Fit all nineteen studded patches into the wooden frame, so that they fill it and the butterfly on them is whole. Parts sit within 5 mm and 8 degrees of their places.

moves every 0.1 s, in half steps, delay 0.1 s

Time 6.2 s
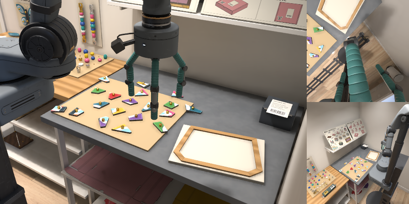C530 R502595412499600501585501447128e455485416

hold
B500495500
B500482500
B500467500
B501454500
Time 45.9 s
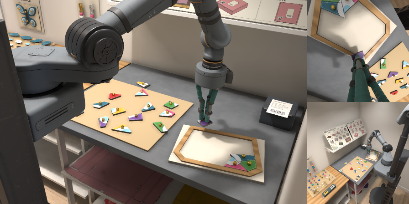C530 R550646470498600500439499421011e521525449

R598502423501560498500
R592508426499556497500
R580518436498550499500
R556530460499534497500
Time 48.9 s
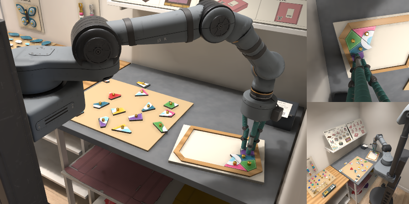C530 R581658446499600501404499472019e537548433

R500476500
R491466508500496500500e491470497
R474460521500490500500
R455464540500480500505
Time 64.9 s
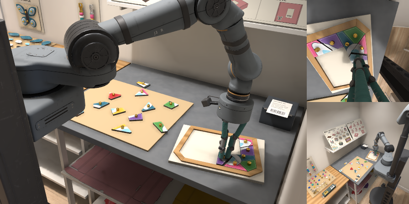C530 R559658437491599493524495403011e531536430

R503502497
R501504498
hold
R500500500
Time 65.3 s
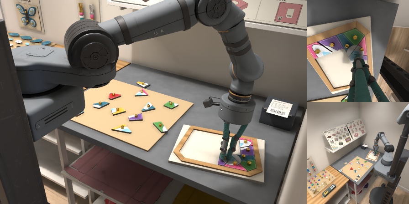C530 R559658436491599493524495403011e532536429

hold
hold
hold
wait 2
R500500500500500500510
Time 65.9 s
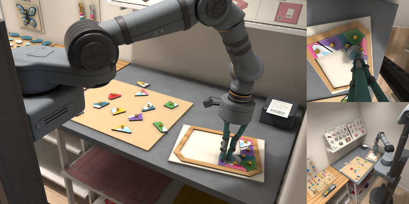C530 R559658436491599493524495403011e532536429

R498500499500500500508
hold
R500500500
R500496500
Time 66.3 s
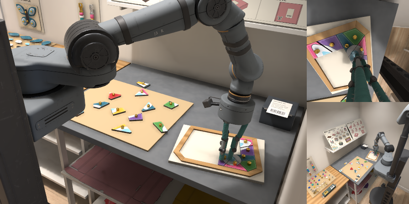C530 R559658436491599493524495403019e532536429

R500482500
R494468504500498500500
R480460516500496500500
R458462530502492501505
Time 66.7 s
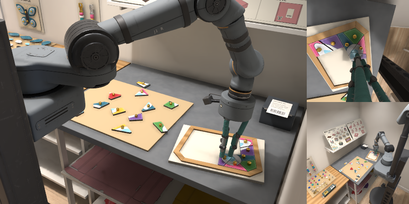C530 R559654436491599493524495403019e531533429

R432474551503488499500
R414488568503484499500
R402496579502482501500
R399500580504480501500
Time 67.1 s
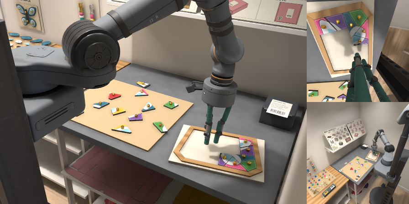C530 R545648447493600494533496406024e523523437

R397500580504480501500
R398500578504482499500e437486561
R397500580504482499500
R397500580504480501500
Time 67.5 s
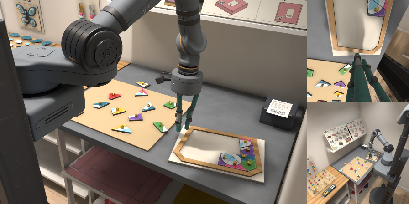C530 R523648464495600495546498411024e510518451

R399500580504480501500
R399500582502480501500
R399500580503480499500
R397500580504482499500
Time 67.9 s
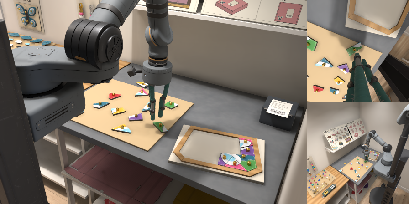C530 R500648482497600496559499420024e494517467

R397500580504482499500e419502553
R401500576503480499500e420510545
R409502571502482501500e430512544
R423508559502486501500e443514544
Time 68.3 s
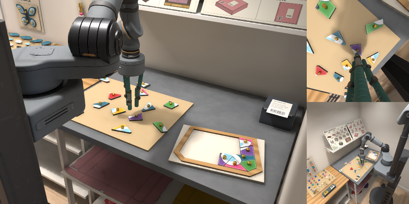C530 R478648499499600498571499429024e475518480

R448522542502490501500e461522533
R471530524502494501500
R490526509
R499518502
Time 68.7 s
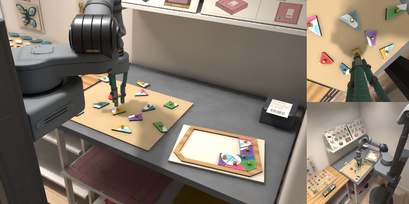C530 R466652509500600498576499435024e466522488

R501510498
R501504498
hold
hold
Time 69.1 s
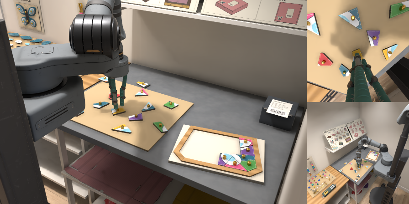C530 R465655509499600499576500435024e466524489

R502508501
R500518500
R499518502
R500514500
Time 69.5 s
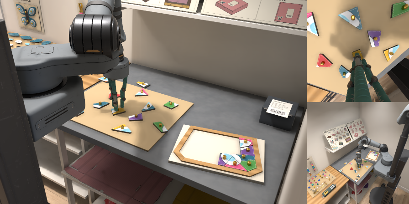C530 R466657509499600499576500435024e466526490

R500508500
R500504500501500498476
hold
R500502500500500500500
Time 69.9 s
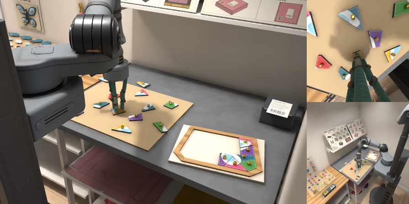C530 R466659509500600499576499435020e466528491

hold
R500500500
hold
R500498500
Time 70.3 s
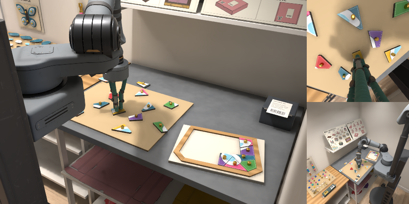C530 R466659509500600499576499435011e466528491

R500482500
R503464497
R516452484500504500500
R531450470500510500500
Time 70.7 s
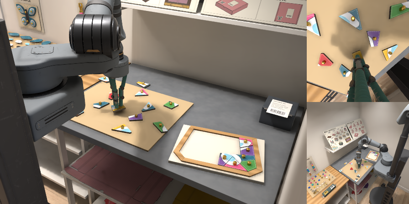C530 R466653509500600499576499435011e466524489

R554460451500516500500
R575474434497522501500
R584488425499524502500
R587496422500524500500
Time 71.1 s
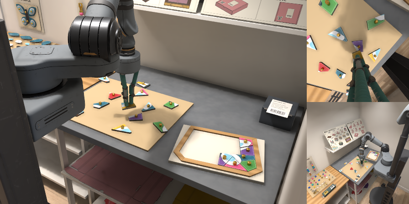C530 R479645497499600499566500425011e475515479

R590500420499526497500
R587500422498526499500e566502436
R587502422500526500500e566500429
R587500422500526500500
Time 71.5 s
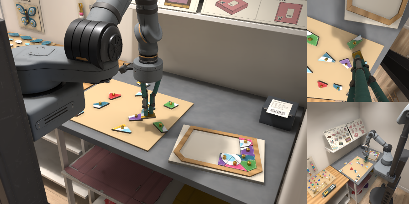C530 R499645480499600499550500414011e490514465

R590500420498526499500
R590500420498526499500
R590500420499526497500
R590500420499526497500
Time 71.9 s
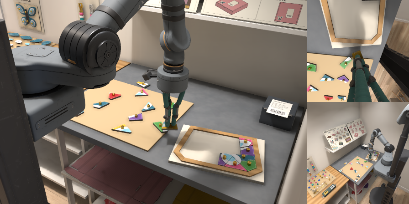C530 R518645462498600500532500405011e505514450

R590500420501526498500
R587502424500526500500
R581508428498524499500
R572518436499520497500
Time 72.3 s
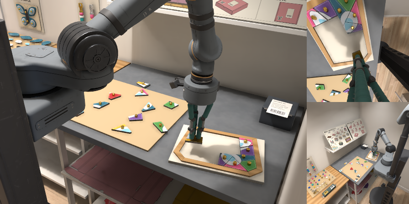C530 R538646445498600500512501401011e517516434

R551530456499514497500
R527536475499508497500
R513532492499504497500
R504524499
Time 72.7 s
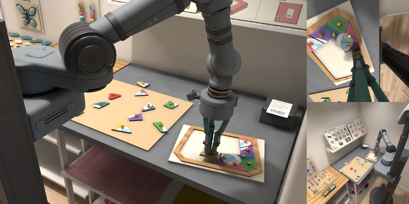C530 R547653436498600500503500400011e524523426

R500512500
hold
R499500502
hold
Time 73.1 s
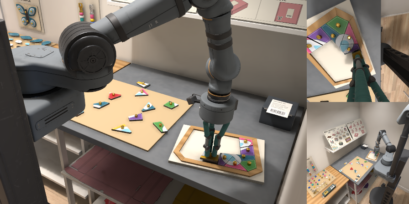C530 R547655436499600500503500400011e526526427

hold
R500500500
hold
R501504498500502500500
R501508498
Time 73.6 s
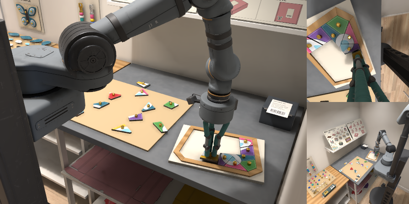C530 R547655436499600500503500400011e526526427

R500510500
R500508500
R500508500
R501506498
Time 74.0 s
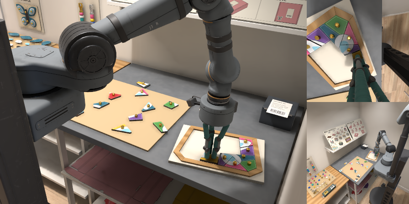C530 R547657436499600500502500400011e526527427

R499504496
R500502494
R501502496
hold
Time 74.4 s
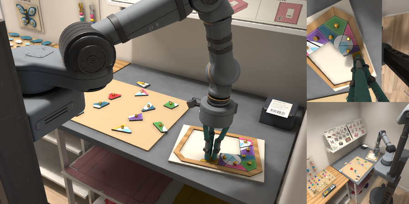C530 R547658435499600500502500400011e527528427

R500500500
hold
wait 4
R500500500500500500510
R500500500500500500508
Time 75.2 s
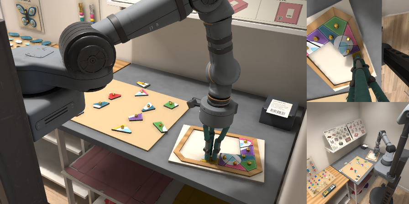C530 R547658435499600500502500400011e527528426

hold
hold
hold
R500490500
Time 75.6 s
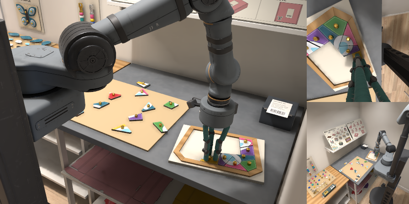C530 R547658435499600500502500400019e527528426

R498476499
R489466507
R477460520500498500505
R455466540499496502500
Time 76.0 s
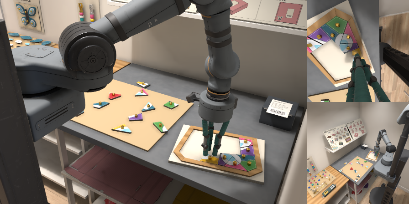C530 R546652436499600500502500400019e525524426

R432480559499494502500
R420492570500492500500
R414498574500492500500
R409500575499492502500
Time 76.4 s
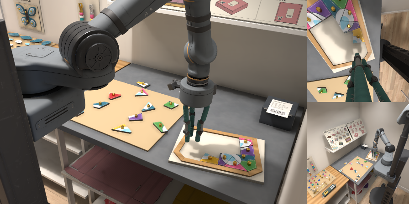C530 R531648449499600500507500400024e517517436

R411500576499492502500
R411500576500494500500
R409500575502494501500
R409500575501492503500
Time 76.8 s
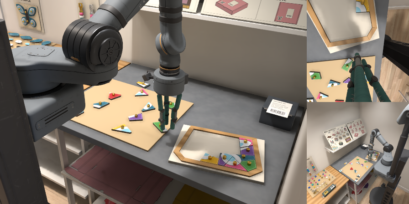C530 R511648466500600499513499401024e505515454

R412500574499492502500e429502561
R413500576499492502500e427502560
R413498576500492500500e425500559
R411498576500492500500e422500562
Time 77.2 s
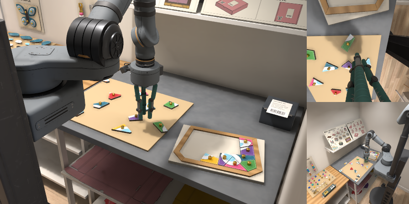C530 R491648482499600499519499402024e490515470

R411498576502492501500e426500557
R412500574501492503500e430506557
R413500576499492502500e429506554
R411500576500492500500e425510547
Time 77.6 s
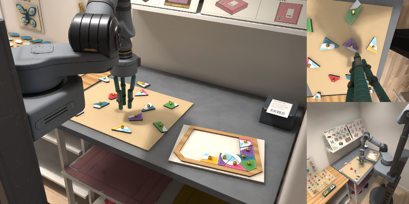C530 R472648499499600499525499403024e473515484

R412500574502492501500
R418500569502494501500
R423502565502494501500
R443512551500494500500
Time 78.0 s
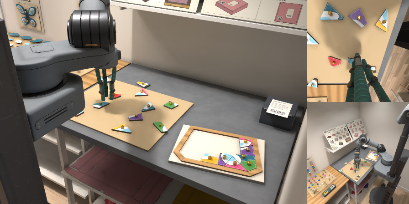C530 R453648515499600499530499405024e457517494

R464524532
R484528516
R494526504
R500516500
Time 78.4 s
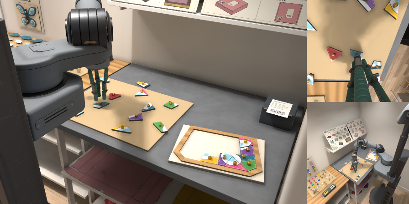C530 R446653521500600498532498405024e450523500

R500506500
hold
hold
R500502500
R500508500
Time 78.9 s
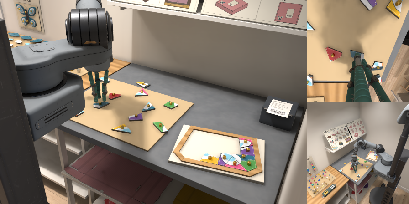C530 R446655521500600498532499405024e450524501

R500516500502500501500
R500518500
R500516500
hold
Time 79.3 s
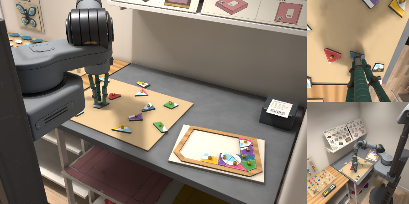C530 R446658521499600499532499405024e450527502

R500504500500500500476
hold
hold
hold
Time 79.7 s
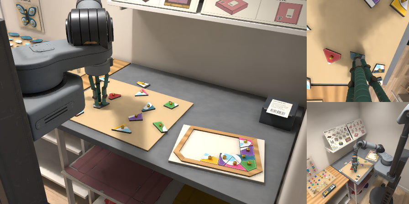C530 R446659521499600499532499405017e449528503

hold
hold
hold
hold
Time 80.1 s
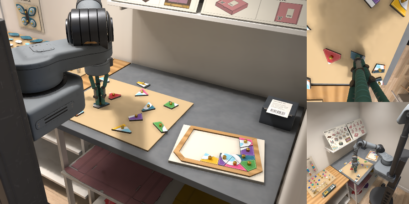C530 R446659521499600499532499405011e449528503

R500496500
R501482498
R504464495500498500500
R515452486500488500500
